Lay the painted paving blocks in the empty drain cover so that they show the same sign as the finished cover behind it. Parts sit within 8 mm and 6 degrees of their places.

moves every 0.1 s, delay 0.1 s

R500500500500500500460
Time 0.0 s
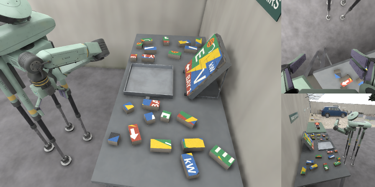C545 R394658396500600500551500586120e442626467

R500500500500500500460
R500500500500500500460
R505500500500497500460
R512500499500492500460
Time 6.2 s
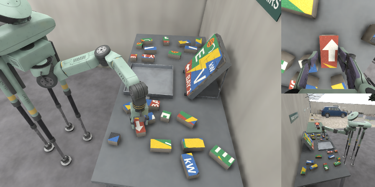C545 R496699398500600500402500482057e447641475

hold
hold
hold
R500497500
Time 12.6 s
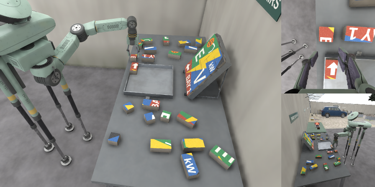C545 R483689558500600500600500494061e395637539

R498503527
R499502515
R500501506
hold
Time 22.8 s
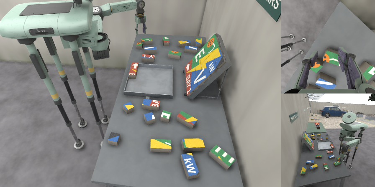C545 R503687640500600500590500543061e421634611

R568501494500517500500
R569501493501517500500
R569502494501517500500
R564503494501516499500
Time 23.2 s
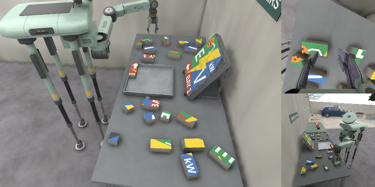C545 R534687637499600499599501517061e449637610

R554504495501514499500
R540505497501510499500
R529505498501507499500
R517504500501504499500
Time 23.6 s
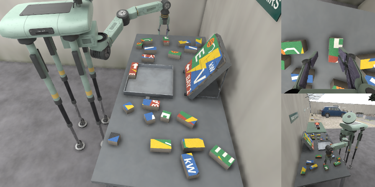C545 R551689635499600499600501502061e469641604

R508502500
hold
hold
R500500501500501500500
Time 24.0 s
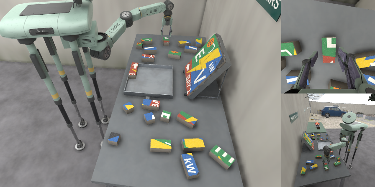C545 R554690634500600500600500500061e470641603

hold
R500500500500500500500
hold
hold
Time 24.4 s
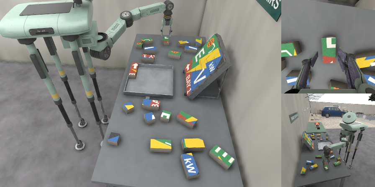C545 R554690635500600500600500499061e470641603

R501504498500499500500
R502510496500498500500
R501518496500498500500
R501522498500498500500
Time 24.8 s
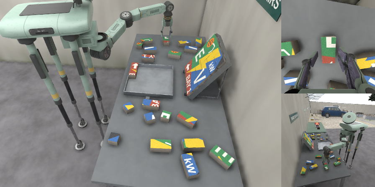C545 R555693633500600500600500501061e470643603

R500520499
R500514499
R500507500
hold
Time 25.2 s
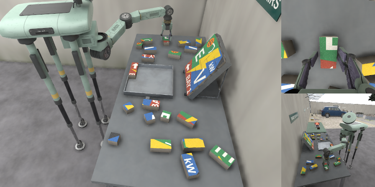C545 R555700633500600500600500502061e469646605

hold
hold
R500500500500500500482
hold
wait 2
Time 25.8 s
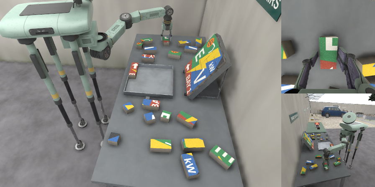C545 R555700633500600500600500502053e469646605

hold
hold
R500497500
R500492500
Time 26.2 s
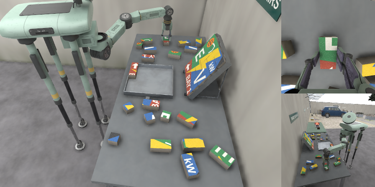C545 R555700633500600500600500502051e469646605

R500483500
R500472499
R498466495500502500500
R495468489500505500500
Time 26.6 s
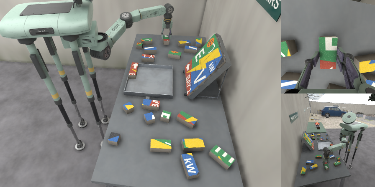C545 R555692633500600500600500502051e470641603

R490477478500511500500
R482486463500518500500
R476494451499524500500
R473497444499527500500
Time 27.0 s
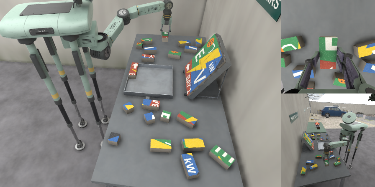C545 R549684622500600501598500482051e459636606

R473499441499528501500
R473499440499529501500e475501507
R473499441499529501500e479503506
R472499442499529500500e483501504
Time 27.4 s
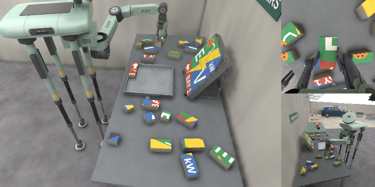C545 R537684598500600501583500445051e447635610

R472498440499529500500
R472498439499529501500
R473499440499529501500
R473499440499529501500
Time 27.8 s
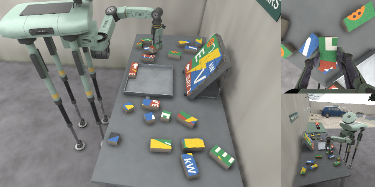C545 R524684570500600501549501413051e443635610

R473499441499529500500
R473499441499528500500
R475500444499527501500
R477501450499524501500
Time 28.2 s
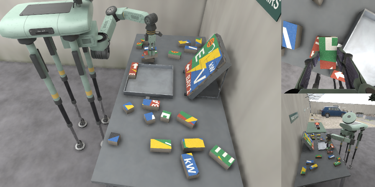C545 R513684550501600501516501401051e448634609

R482501459499520501500
R486501469499515500500
R492500481499509500500
R496500490499505500500
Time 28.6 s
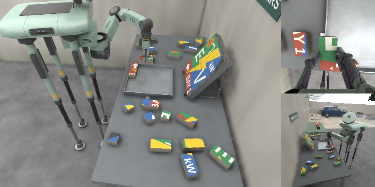C545 R506685535500600501490501400051e454634608

R499499495
hold
hold
hold
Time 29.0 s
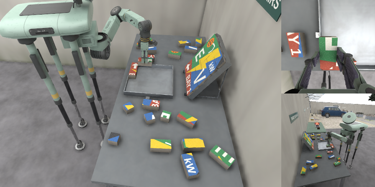C545 R505685533500600500488500401051e455634607

R499501499
R499503498
R499504498
R500504499
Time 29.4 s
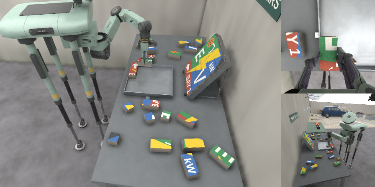C545 R505687532500600500488500401051e455634607

R500510500e503508502
R500517500
R499522501
R498521502
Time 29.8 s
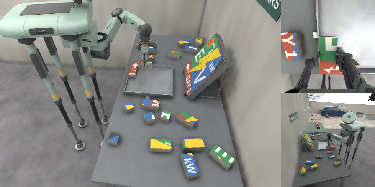C545 R505694532500600500488500401051e456638608

R497514504
R497507503
R497502502
hold
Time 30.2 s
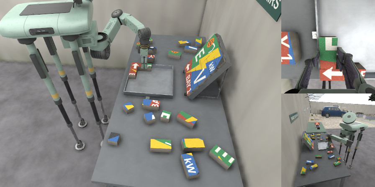C545 R505698533501600500487500401051e455640609

hold
R497501501500500501510
hold
hold
hold
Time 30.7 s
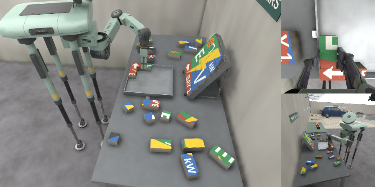C545 R504698534500600500487500401061e454641610

hold
hold
R500496500
R500490500
R500482504
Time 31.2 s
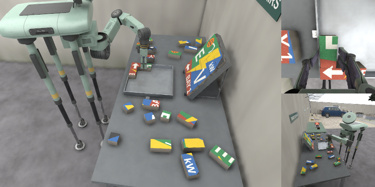C545 R504697534500600500487500401061e454640609

R499476511
R497478523500501500500
R495486539
R493495551500502500500
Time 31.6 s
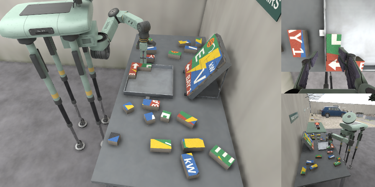C545 R503688543500600499486500401061e445640612

R491499558501502501500e448508508
R491500561501502501500e447502503
R491500562501502500500e450498498
R491500562501503500500e454496496
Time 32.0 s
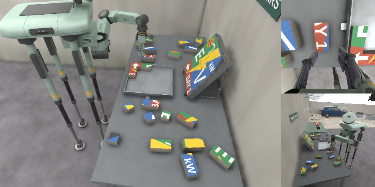C545 R500688568500600499483499401061e424643614

R491500563e462501496
R492500562501502500500e469503496
R492501560500502500500e474494493
R492501557501502500500e480492493
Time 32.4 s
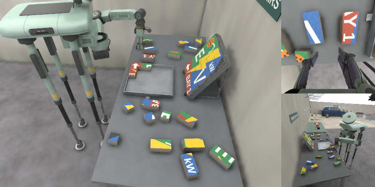C545 R497688593500600499480499402061e410642612

R493502552501502500500
R495503541501502500500
R496503530
R498502519
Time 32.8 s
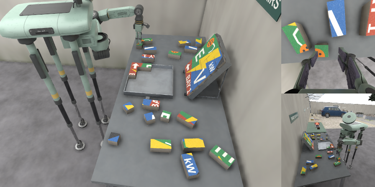C545 R495689611500600499478499403061e405643611

R499502510
R500501504
hold
hold
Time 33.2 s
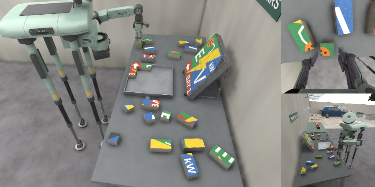C545 R494689614500600500478500402061e405644612

hold
R501505501
R501510503500499500500
R501518503
R501522502500499500500
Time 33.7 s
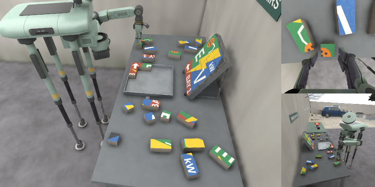C545 R495695615500600500479500402061e405646612

R501520500
R500514500
R500506500
hold
